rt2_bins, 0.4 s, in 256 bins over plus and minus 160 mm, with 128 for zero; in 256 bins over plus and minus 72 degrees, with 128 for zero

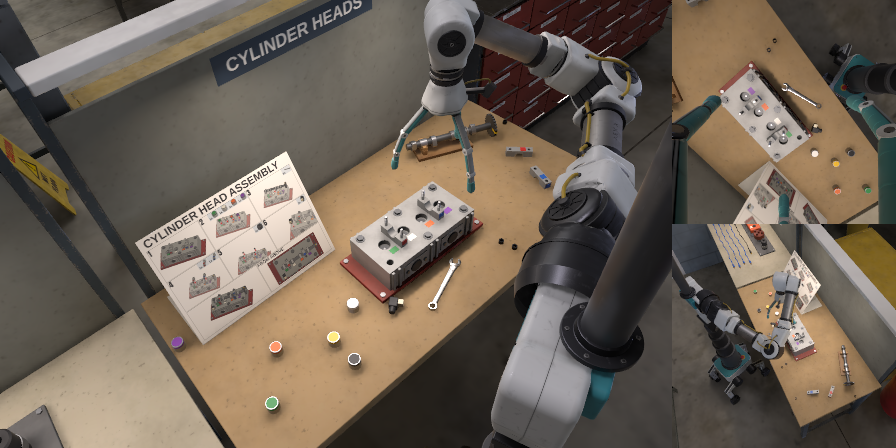R 331 -407 1194, 0 0 -100, 0 100 0, 175, tips 0 -96 200, 83 48 200, -83 48 200. Base. Camera 39 381 1952, 40 -53 -75, -86 -50 -10

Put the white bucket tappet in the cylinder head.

0 128 128 128 128 128 128 0 128 128 128 128 128 128 128 128 128 142 215 136
